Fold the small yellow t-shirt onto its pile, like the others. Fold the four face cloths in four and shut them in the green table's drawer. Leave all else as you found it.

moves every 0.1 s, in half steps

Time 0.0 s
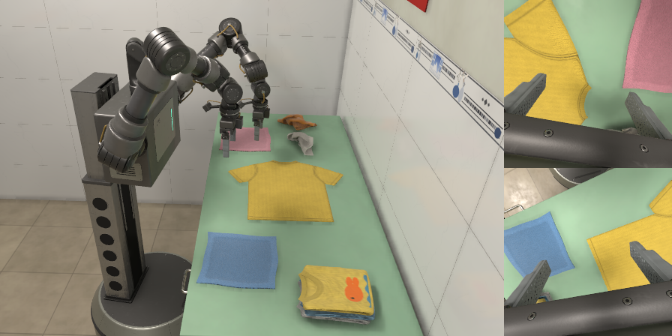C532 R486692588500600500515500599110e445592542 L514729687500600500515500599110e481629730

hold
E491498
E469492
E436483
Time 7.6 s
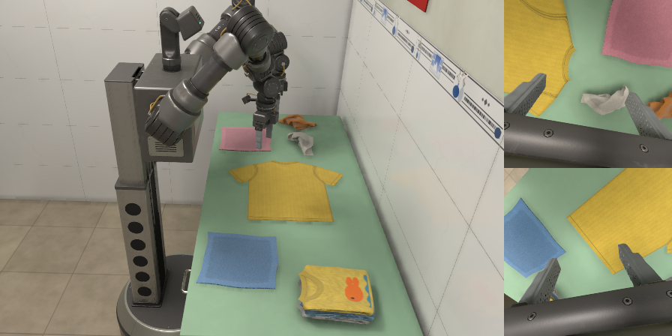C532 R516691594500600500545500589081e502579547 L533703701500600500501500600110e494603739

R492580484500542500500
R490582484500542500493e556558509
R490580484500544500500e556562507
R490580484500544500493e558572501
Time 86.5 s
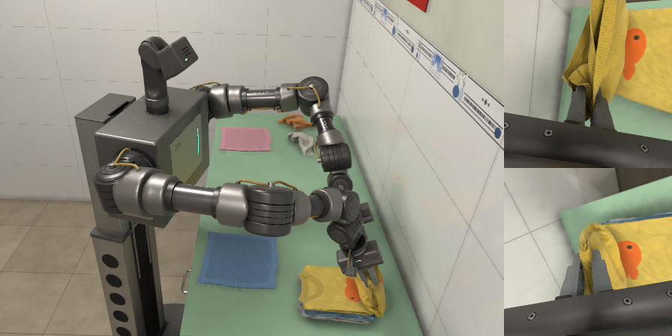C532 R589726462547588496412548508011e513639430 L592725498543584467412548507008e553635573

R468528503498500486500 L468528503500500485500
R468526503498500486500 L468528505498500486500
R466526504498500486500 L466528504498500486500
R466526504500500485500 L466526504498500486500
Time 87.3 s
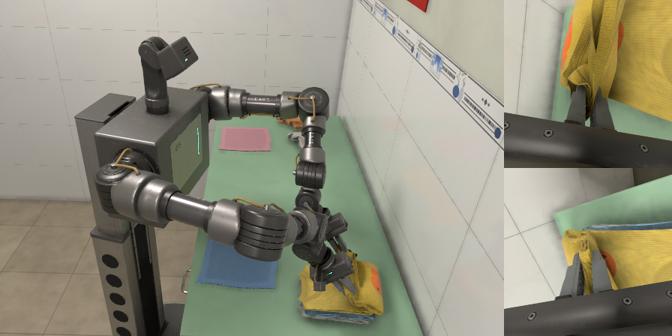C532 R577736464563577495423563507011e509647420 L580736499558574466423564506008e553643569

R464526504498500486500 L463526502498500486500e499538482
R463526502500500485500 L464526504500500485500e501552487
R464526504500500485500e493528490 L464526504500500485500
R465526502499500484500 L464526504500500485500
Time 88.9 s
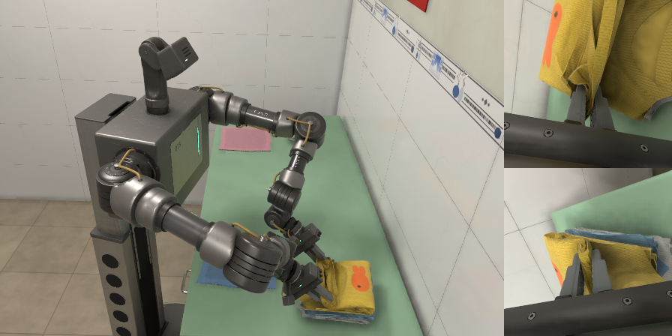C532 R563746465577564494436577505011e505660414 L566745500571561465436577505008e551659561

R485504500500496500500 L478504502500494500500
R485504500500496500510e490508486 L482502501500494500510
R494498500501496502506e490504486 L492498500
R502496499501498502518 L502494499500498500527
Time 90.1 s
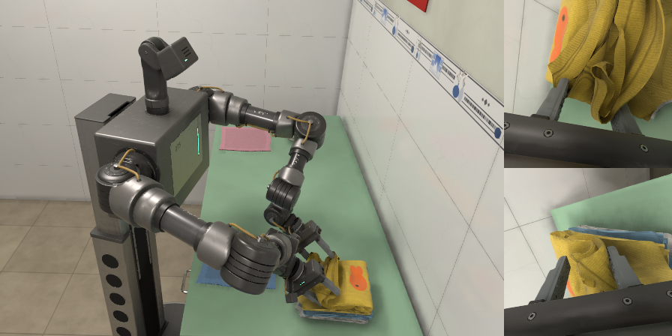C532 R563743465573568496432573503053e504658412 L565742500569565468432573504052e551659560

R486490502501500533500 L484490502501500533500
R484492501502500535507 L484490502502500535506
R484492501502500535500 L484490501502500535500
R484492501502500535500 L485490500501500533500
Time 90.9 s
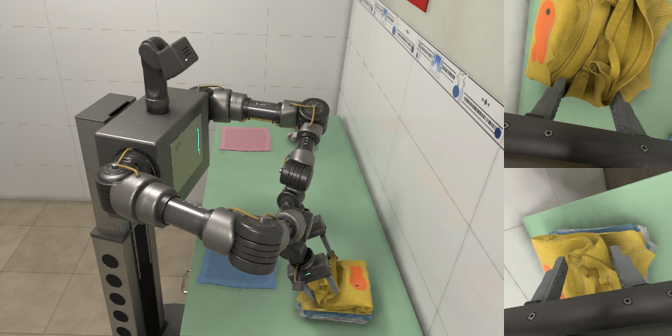C532 R559740465550587498414550504060e507650416 L561740500546583469414550504060e554652571

hold
hold
hold
R494484502499500504500e504476507 L494484502500500506500
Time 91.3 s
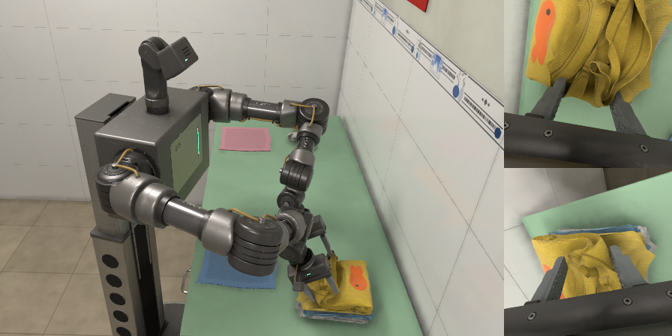C532 R559740465550587498414550504060e506650415 L561740500546583469414550504060e554652571

R488468501499500511500 L488468501501500510500
R484456502499500513500 L484456501501500512500
R486460502500500515488 L484460502501500512490
R504468499502500514500 L504468499500500515490
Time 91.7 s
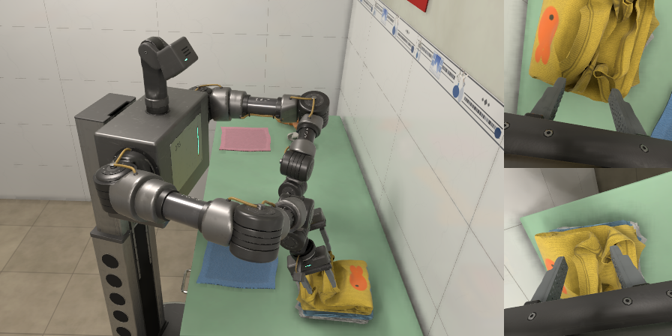C532 R557733465543590498410543504056e507643416 L558732501540586469410543504060e554646572

R528476496502500514475 L526478497500500515475
R541484497502500514500 L543484496500500515500
R545486498499500513488 L545484498499500513480
R543484498499500513500 L545484498499500513500
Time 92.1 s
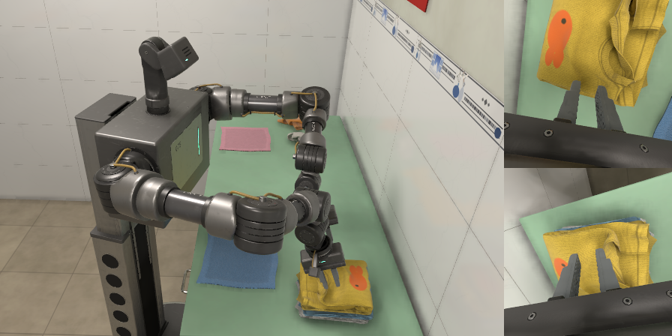C532 R564730465534594498406535504023e508640419 L566729500532590469406535504022e555644577

R541484497499500513487 L543484496501500512488
R543484496502500514500 L542484494502500514500
R540486495501500512500 L541486497501500512500
R529490498 L527490499500500508500
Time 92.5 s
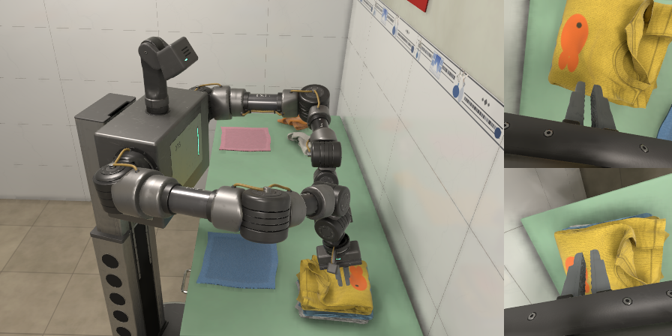C532 R572727464526596499404526505009e511639426 L574726499524592470404526505010e555643578

hold
R500498500500500500500 L500498500
hold
R498500499
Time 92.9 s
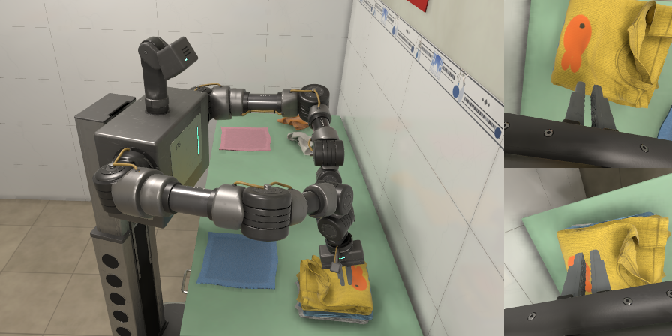C532 R573726464526597499404526505009e512638427 L574726499523592470404526505010e555643578

hold
hold
R500502500 L500502500
hold
R499502498
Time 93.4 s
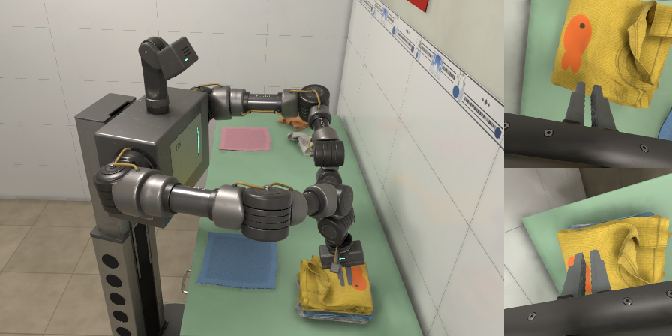C532 R573727464526597499404526505009e512639427 L574726499523592470404526505010e555643578

hold
hold
hold
R500514508 L479500527505500503505
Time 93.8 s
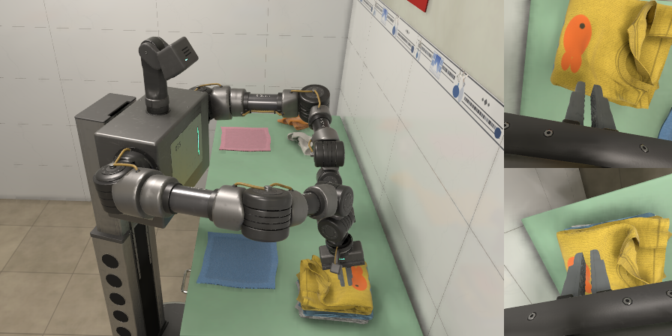C532 R573727464526597499404526505009e512639427 L574726499523592470404526505010e555643578

R500530515500500500503 L457500554512498505510
R499542519498500501503 L444500574516496506500
R501540518498500501494 L443502577516496506505
R499542519e510520522 L441502577516496506500
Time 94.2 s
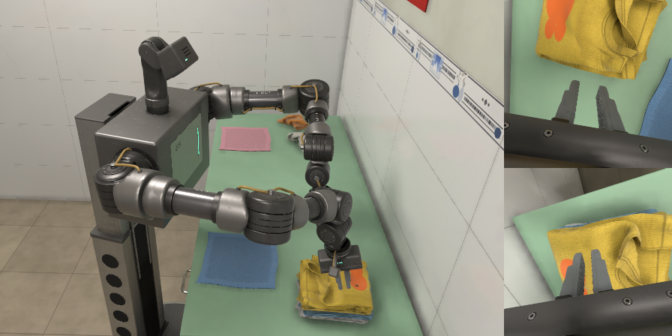C532 R573734467526597498403526505004e513643430 L564726512521596479403522505025e555640583

R499542519500500500489e510526520 L441502577516496506505
R499542519e506524515 L441502577516496506500
R499538517 L446502572516496506500e499482517
R491528511 L462502550512498505500e498486507
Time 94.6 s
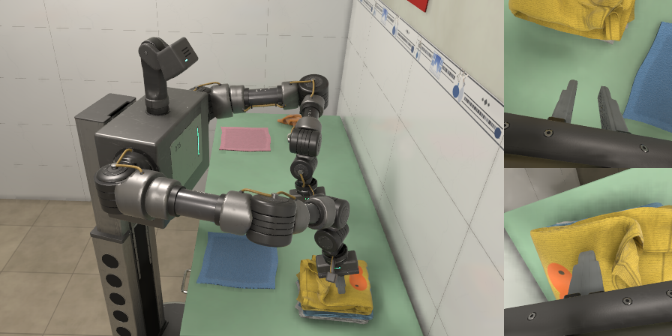C532 R573742470526597498403526505000e515648433 L554727526518598489402518505030e555638588

R481516506
R469512501 L495502505
R470508498
R469506501
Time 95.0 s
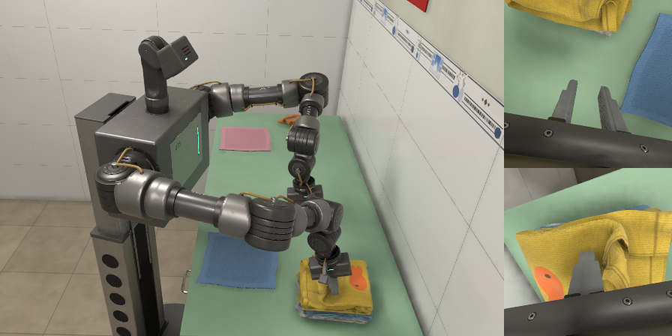C532 R568744471526597498404526505000e514649431 L553727527517598490402517505030e555637588

R467504501
R468502503
R467502501
R467502501
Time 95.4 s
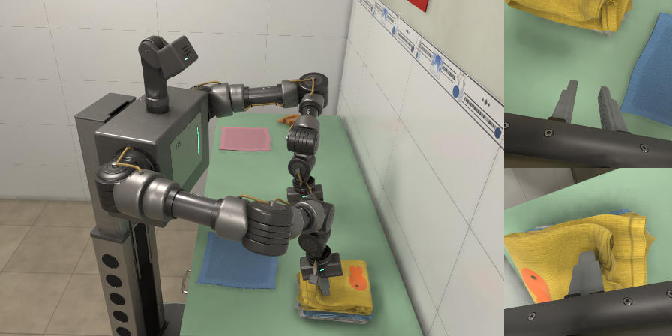C532 R561745471526597498404526505000e513649428 L553727527517598490402517505030e555637588

R467502501
R467502501
R468502503
R468504503
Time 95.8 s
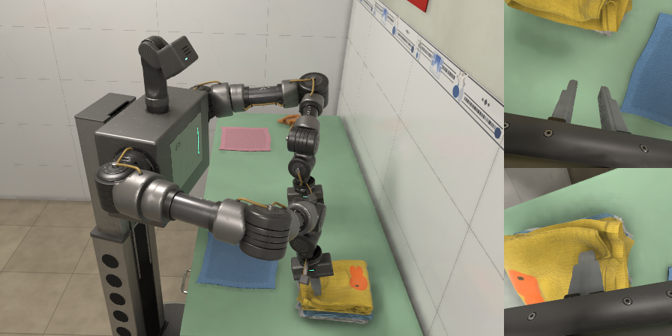C532 R555745471526597498404526505000e512649425 L553727527517598490402517505030e555637588

R468504503
R465504502
R466502504
R466504504
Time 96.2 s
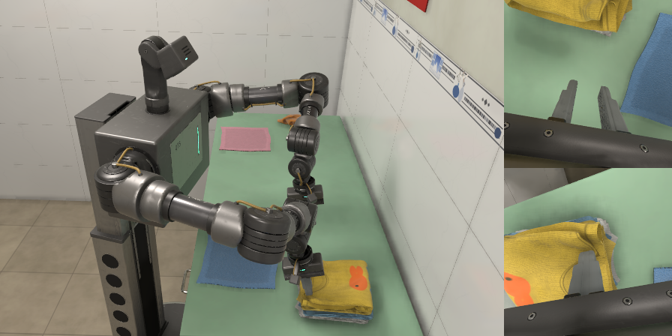C532 R550746472526597499404526505000e511650423 L553727527517598490402517505030e555637588

R466500504
R467480501
R471454502
R471438502e494450493
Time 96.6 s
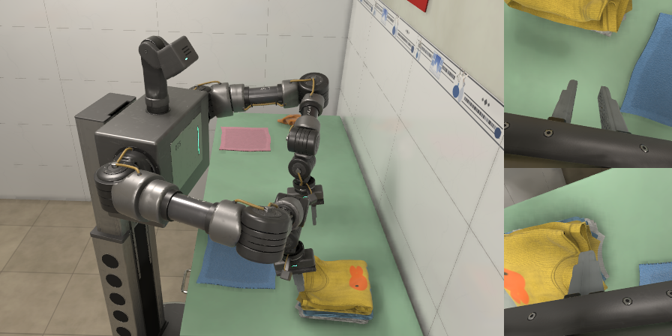C532 R543741472526597499404526505000e510648422 L553727527517598490402517505030e555637588

R473440501e491444492
R482460501e495464497
R492482500
hold
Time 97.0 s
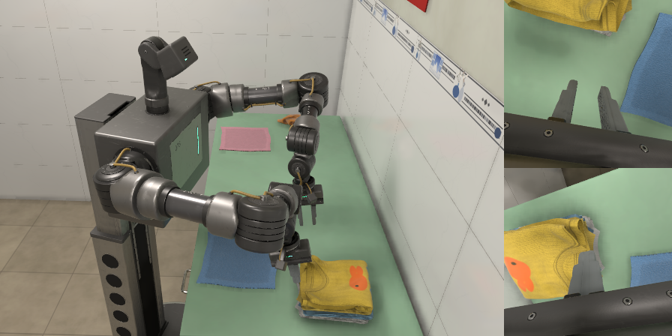C532 R540734473526597499404526505000e509641421 L553727527517598490402517505030e555637588

hold
hold
hold
R498498501
L498498499
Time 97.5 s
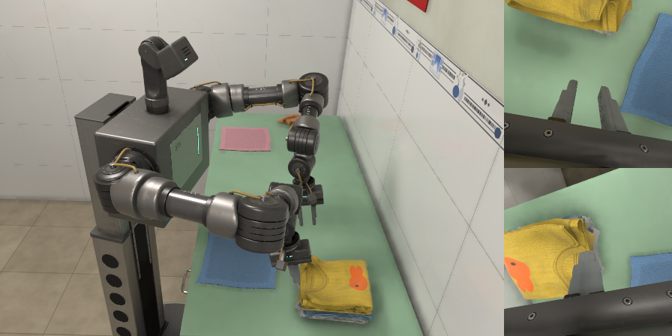C532 R540734473526597499403526505000e509641421 L553727527517598490402517505030e555637588

hold
R500498500
hold
hold
hold
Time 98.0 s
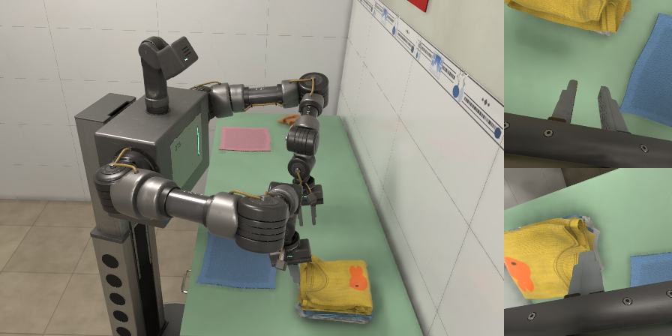C532 R540734473526597499403526505000e509640421 L553727527517598490402517505030e555636588

B498500504
B490500515
B480499532
R495496505 L495496505 B469499549
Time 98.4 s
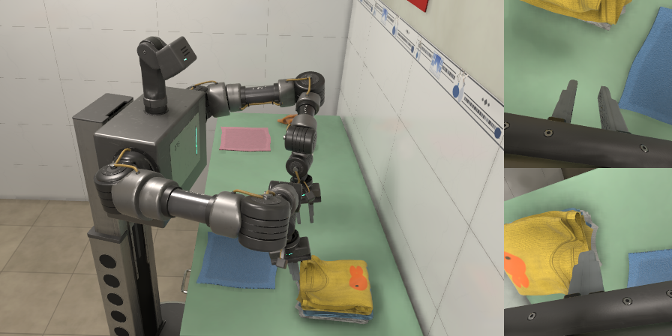C532 R539735477525597500403525501000e510640425 L550727533517598492401517501030e549637594

L492494510 B462498561
R495496507 B457497568
B455497573
L500500500 B455497570
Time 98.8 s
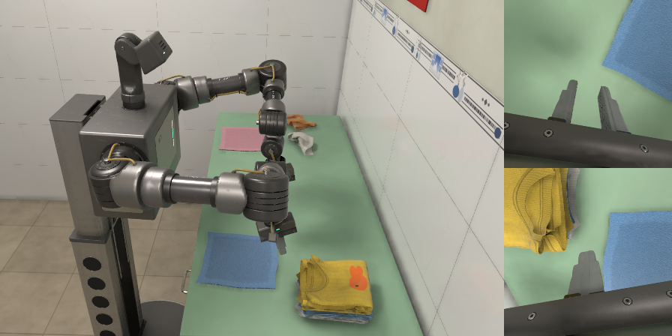C532 R530734504525597504405526482000e512640447 L530726561519598494403517482030e518636620

B457497566
B464498556
L500500498 B473499541
R504502496 B483499525
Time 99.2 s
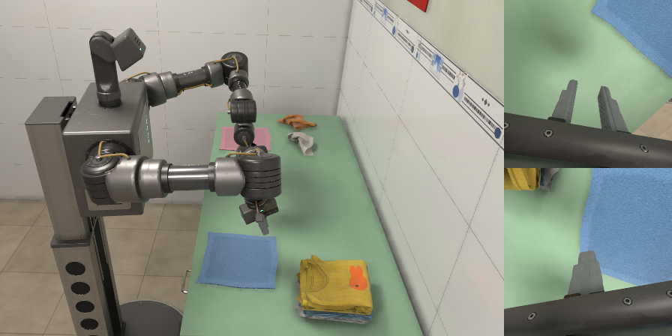C532 R517734525525597508409526467000e510640465 L508726580520598497408518466030e487636637

L507504493
R507504493 L507502493
hold
R500500500
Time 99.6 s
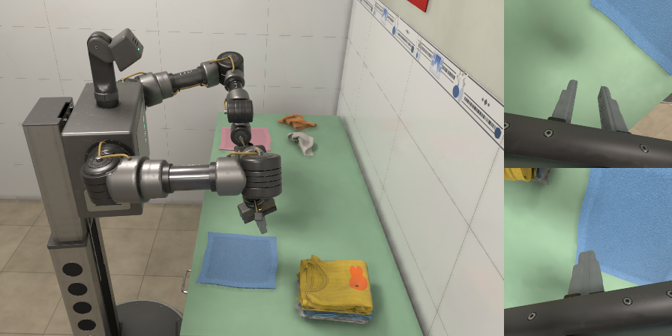C532 R517734526524597509410526465000e509640466 L506727581519598498408517465030e484636638

hold
hold
hold
hold
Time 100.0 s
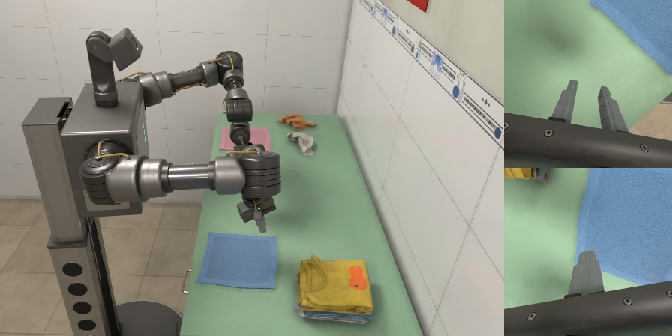C532 R516734526524597509410526465000e509640466 L506726581520598498408518465030e484636638

R466516481499510506510 L477520477501510504500
R429528462498520512514 L449540457503520508500
R402538448498526516500 L430554440505526511500
R400540446498526516507 L430556438505526511503
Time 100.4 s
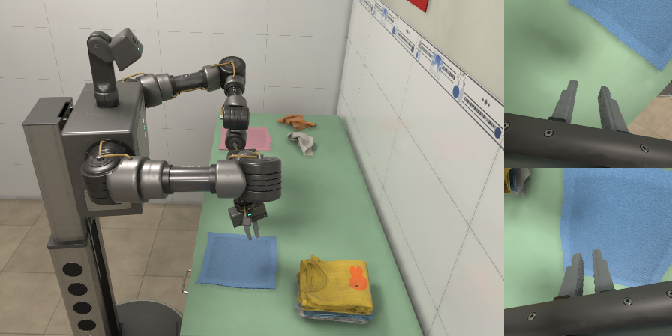C532 R506738521519598506405520474014e510644465 L499732575515599498404514474030e487641632

R400540446498526516500e501530492 L432556438504526513500
R404540450498526516507e501530496 L433556442502526512500
R402538450498526516500 L431556442502526512500
R400540450498526518507 L430556440502526512500
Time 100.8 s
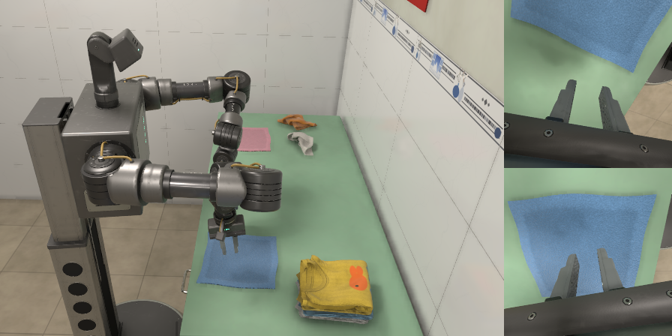C532 R488746511510599503401510491027e510650464 L486743564507600498401507491033e491650619

R402538448498526518500 L432554438505526511500
R410544451498526516500 L437556443505524511500
R438558467 L457566462501516506500
R472570486499508506500 L480574485
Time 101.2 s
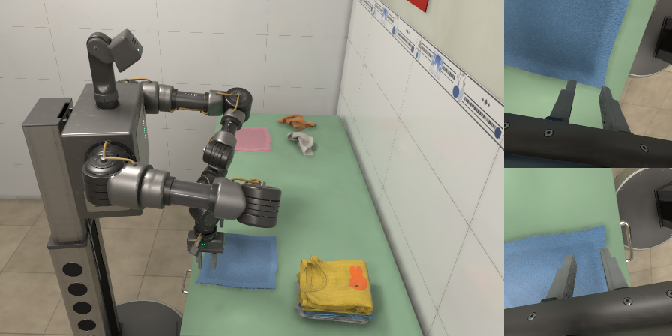C532 R471755502501600501400501506034e509661462 L475754553500600500400500507033e492660605

R496558499 L496558499
R502534500 L502534502
R500516500 L502516500500500500500e498506498
R498512500 L498514500
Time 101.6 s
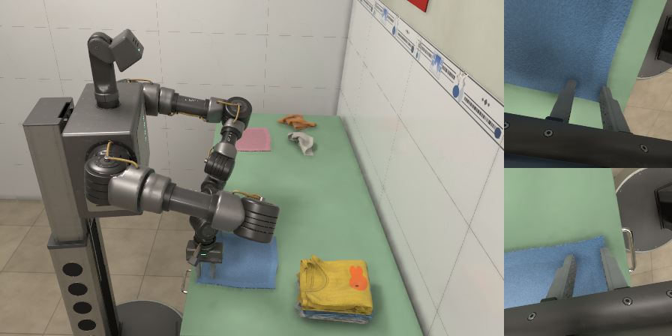C532 R471763502500600500400499507034e508669459 L474763553500600500400500507033e491667605

R498514500 L498514500
R500514500 L500514500
hold
R502508500500500500494 L502508500500500500495
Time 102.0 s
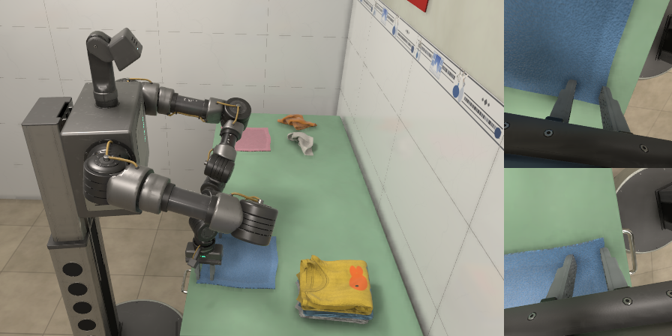C532 R470764502500600500400500507034e507671459 L474764553500600500400500507033e491668604

R504508501 L504506501
R506508501500500500490 L506506501500500500490
R508508499 L508506501
R508508499500500500490 L510506499500500500490
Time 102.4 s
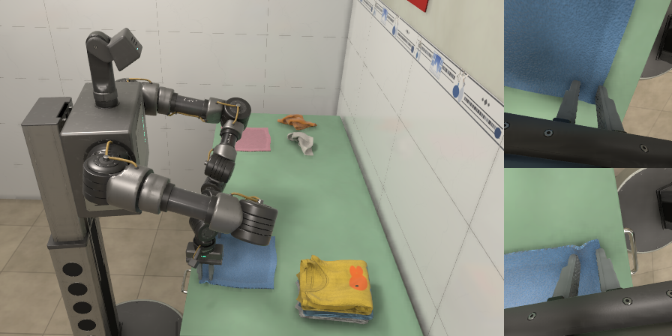C532 R471764502500600500400500507023e507671459 L475764553500600500400500507023e491668604

R510508499 L512506500
R510508499500500502493 L510506499500500500494
R512508498 L510508501
R512508498500500500494 L510508501500500500495
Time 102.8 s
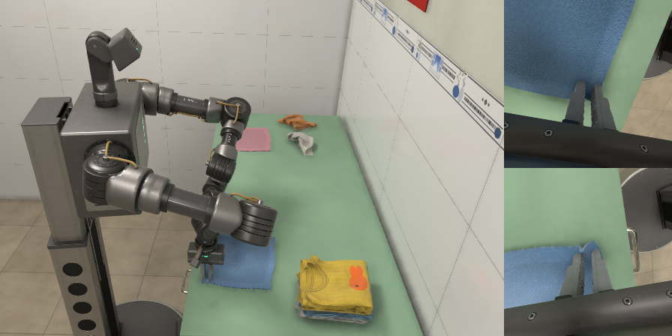C532 R472764502500600501400500507011e507670457 L476764553500600500400500507010e491668604

R512508498500500500494 L512508502500498500495
R510508497 L512508502
hold
L508508501502500500500
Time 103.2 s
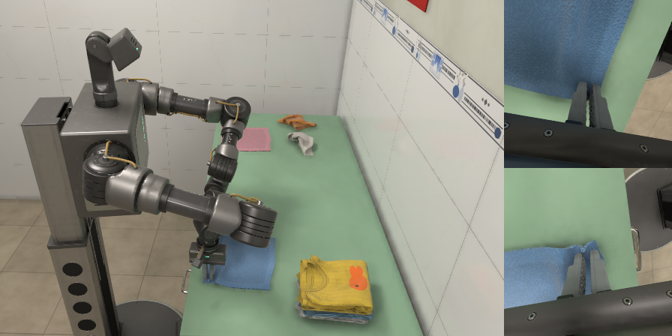C532 R473764502499600501400499507009e507670456 L477764552500600499400500507006e491667605

R506508499 L506508503502500500490
hold
hold
hold
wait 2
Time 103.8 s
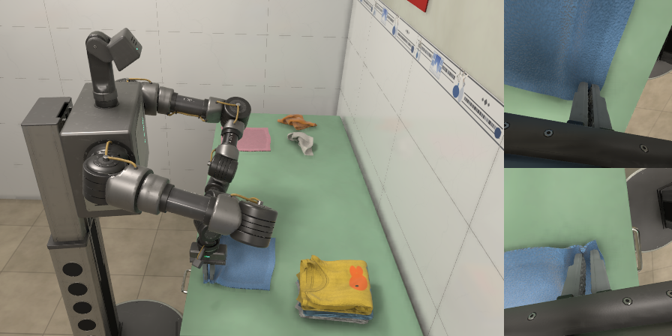C532 R474764502499600501400499507009e507670456 L477764552500600500400500507003e491667605

R510490497500500502500e505478497 L510490501500500502500
R519472497499500504500e505462491 L518472502
R525460495499500508500 L524460501501500504500
R523456497499500508500 L524456501501500504500
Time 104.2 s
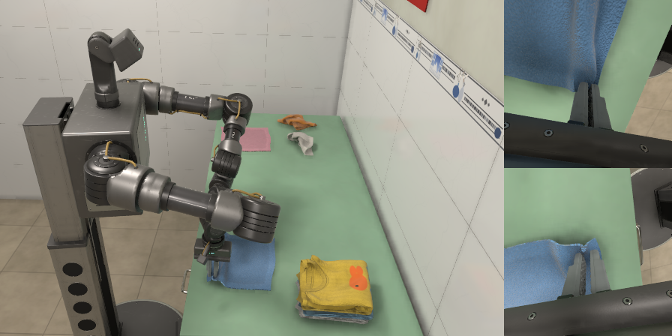C532 R477759501496600501400496507008e508665455 L481759552498600500400498507003e492664606

R525458497499500508500 L524456499501500504500
R527460498499500508500 L526460502501500504500
R533464496501500510500 L532464500501500506500
R533468496501500510500 L534468501501500506500
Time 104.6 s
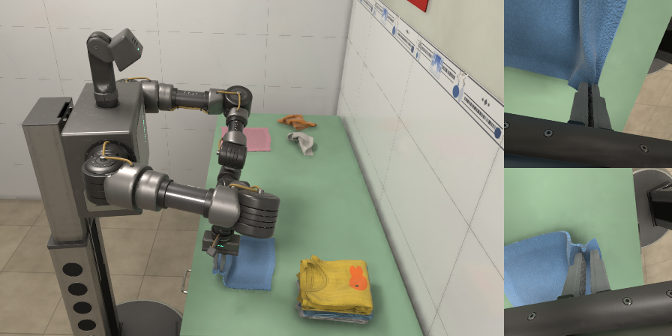C532 R482752501491600501401490507008e507657450 L486752552495600500400495507003e492657607

R535472497501500508500 L535472499501500504500
R533474496499500506500 L533476498501500504500
R523484497499500504500 L522484499
hold
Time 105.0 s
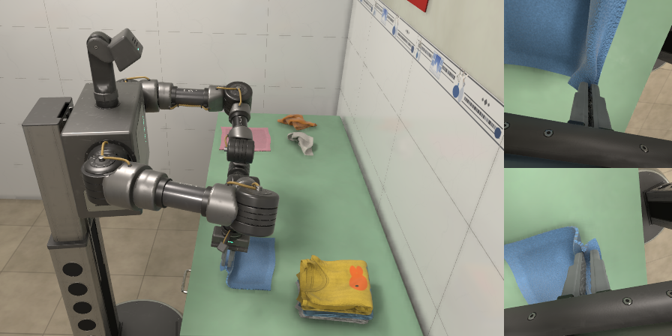C532 R488748501487599502401487507008e507652446 L491748551492600500401492507003e492653606

L502500502
R500500500
hold
R505500497500500502500 L506500499
R513498494499500506500 L517496496502500502500
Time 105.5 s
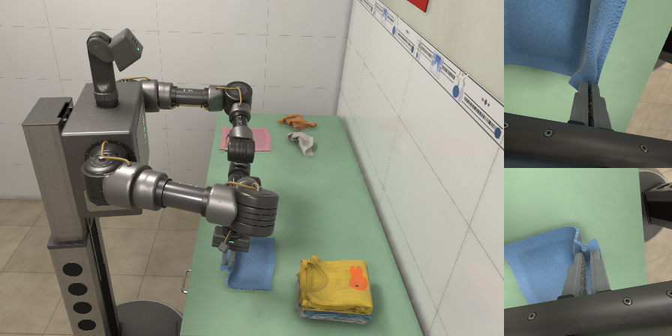C532 R488748500486599502401486507008e506652446 L492747551492600500401492507003e492653606

R523496491499500508500 L527494494501500504500
R531494492499500508500 L533492494501500504500
R535496493501500508500 L537494495501500504500
R537498495501500508500 L539498497501500504500
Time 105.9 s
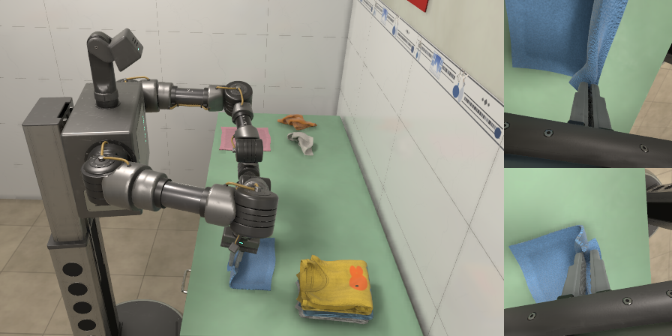C532 R494747499480598502402480507008e506651444 L498746550489599500401489507003e492652604

R537502495499500508500 L539502497501500504500
R537506495499500508500 L539506497501500504500
R535512495499500508500 L537510497501500504500
R533516492501500508500e505502509 L537516497501500504500
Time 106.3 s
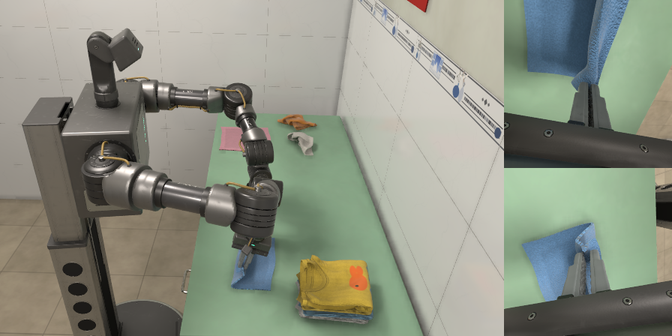C532 R501748499475597502403475507008e506651444 L505747549486599501401486507003e492652600

R533520494501500508500 L535520497501500504500
R533522494499500508500 L533524496501500504500
R529526494499500508500 L531526496501500504500
R529528496499500508500 L531530498
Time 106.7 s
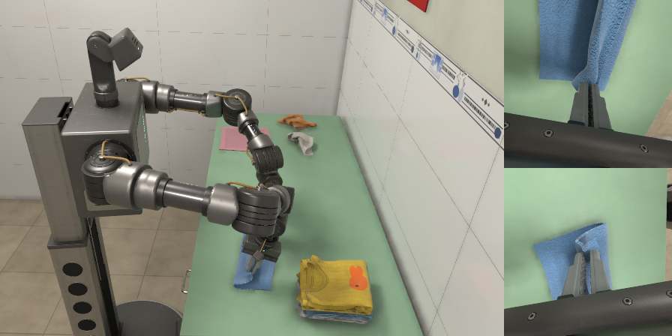C532 R507752498469595503405469507008e507653447 L512751548483599501402483507003e492655593

R527530496499500508500 L529530498501500504500
R523532495499498506500 L525534497
R521534495499498506500 L522534499501500504500
R519534497501500508500 L520536499501500504500
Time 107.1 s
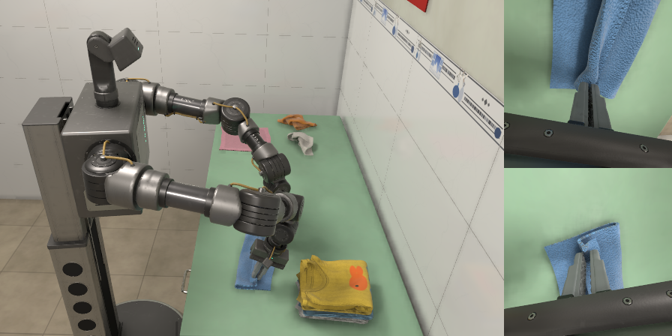C532 R511757497466594503406465506008e508657452 L516757548481598501402481507003e491660586

R512528498 L514530500
R506516497
hold
hold
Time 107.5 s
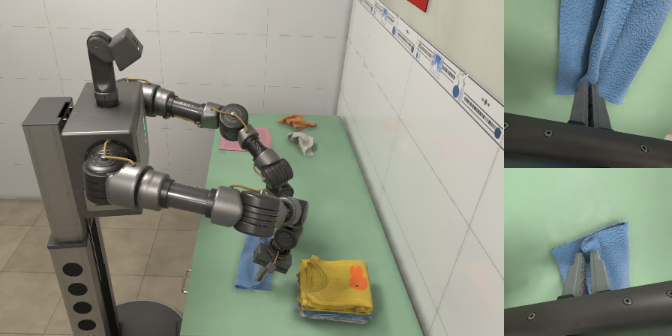C532 R513760497463593504407463506008e508660454 L518760548479598501402479507003e489663581

hold
R486490500499500496500 L486490502500500498500
R472480500497500492500 L471478504501500496500
R461470503498500488500 L459468504501500494500
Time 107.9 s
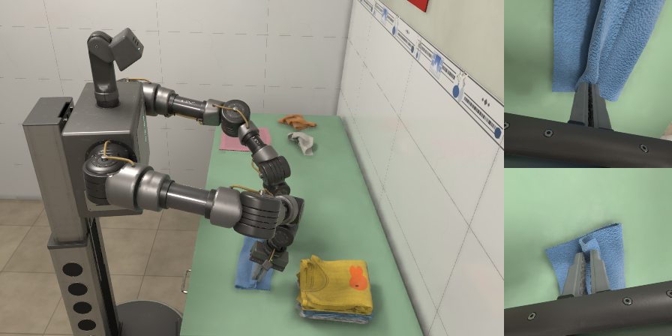C532 R510758497466594503406466507008e508659452 L515758548481598501402481507003e491661586

R457468502498500488500 L457466506499500492500
R459466502498500488500 L457464504499500492500
R460470501498500488500 L457468504499500494500
R459476502500498488500 L457476504501500494500
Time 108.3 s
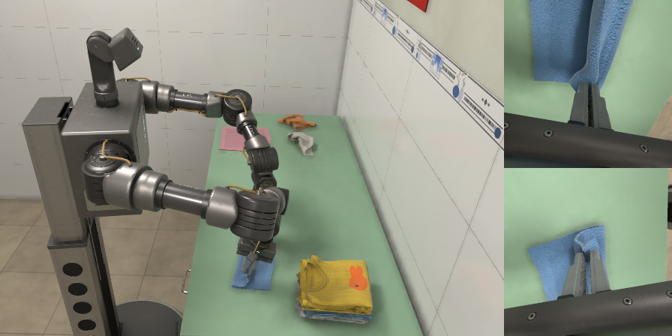C532 R503753498473596502404473507008e506655446 L508753548486599500401486507003e492657596

R455484502500500488500 L453484506501500494500
R453488504500500488500e501486494 L451488505501500494500
R453490504498500488500e500490500 L451488505499500494500
R453490504497500490500e501492504 L453488506499500494500
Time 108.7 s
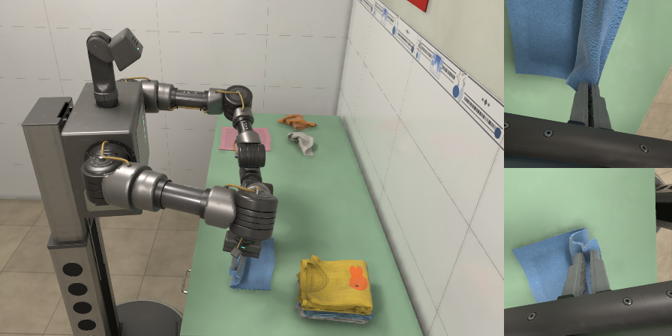C532 R494750498482598502402482507008e506653444 L498750549490600500401490507003e492655602

R457492502499500490500 L457492504501500494500
R480504499499500496500 L482504502
R506514497499500504500 L508514499502500502500
R527522496501500510500 L527522498
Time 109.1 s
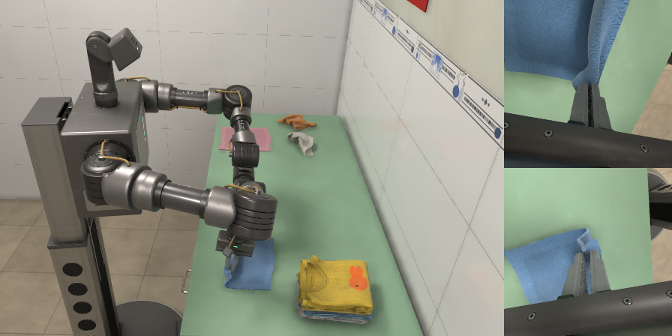C532 R490750499485599502401485507008e506653444 L495750549492600501401492507003e492655603

R531524496500500512500 L533524498499500506500
R531522496501500510500 L530522500499500504500
R527520498501500510500 L526518500501500504500
R527518498501500510500 L524516499501500504500
